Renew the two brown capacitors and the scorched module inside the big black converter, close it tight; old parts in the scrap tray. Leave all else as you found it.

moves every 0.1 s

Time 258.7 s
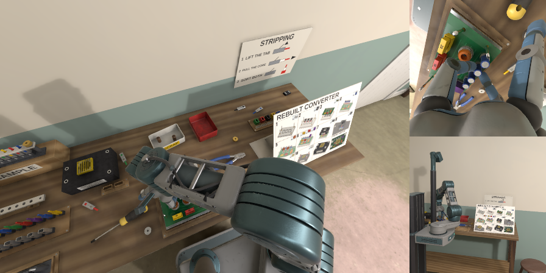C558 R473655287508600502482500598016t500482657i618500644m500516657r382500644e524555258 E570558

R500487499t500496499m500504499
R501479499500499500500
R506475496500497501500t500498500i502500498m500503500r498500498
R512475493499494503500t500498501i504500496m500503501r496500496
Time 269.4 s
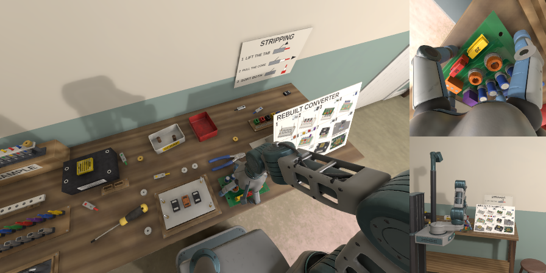C558 R541669297499600500464499593112t500435657i600500654m500566657r399500654e564551253 E570558

Rt500497501i507500496m500493501r493500496
Rt500482499i511500493m500512499r489500493
Rt500478497i512500493m500513498r488500493
Rt500478495i505500497m500513498r495500497
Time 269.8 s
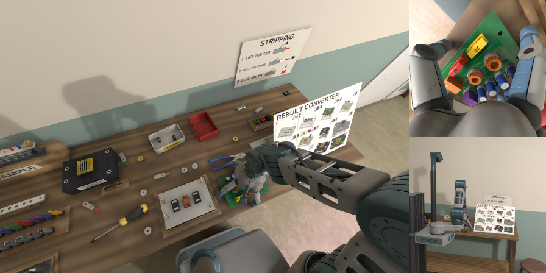C558 R541669297499600500464500593139t500417656i610500648m500575657r389500648e564551253 E570558

R500501499t500495499i499500501m500507499r501500501
Rt500505502m500502501
Rt500509503r503500502
Rt500507502m500500501
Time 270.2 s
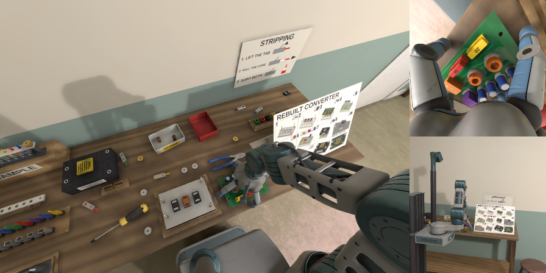C558 R541669297499600500464500593142t500418657i608500650m500579657r391500650e564551254 E570558

hold
hold
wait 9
R500495500
R500488500
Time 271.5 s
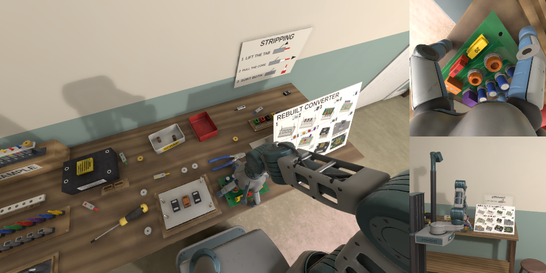C558 R541669297499600500464500593139t500421657i608500650m500579657r392500650e564551253 E570558

R500479500
R500471500
R500467500
R500468500
